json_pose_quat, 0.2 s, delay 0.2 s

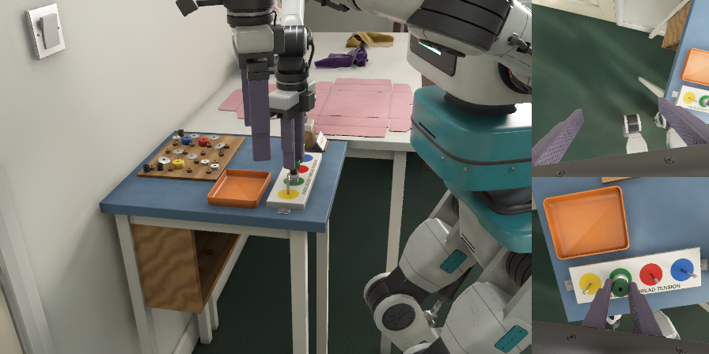R 378 -133 68, 0 0 -100, -62 -79 0, 28. L 481 166 258, 0 0 -100, 0 -100 0, 128. Base. Camera 544 917 561, -9 -89 -45, -99 12 -4
{"right": {"position": [0.378, -0.133, 0.068], "rotation": [0.002, -0.946, 0.326, -0.001], "gripper": 0.028}, "left": {"position": [0.481, 0.166, 0.258], "rotation": [0.000, 1.000, 0.000, 0.000], "gripper": 0.128}, "base": [0.000, 0.000, 0.000]}

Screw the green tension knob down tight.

{"right": {"position": [0.377, -0.134, 0.068], "rotation": [0.001, -0.735, 0.678, -0.001], "gripper": 0.020}}
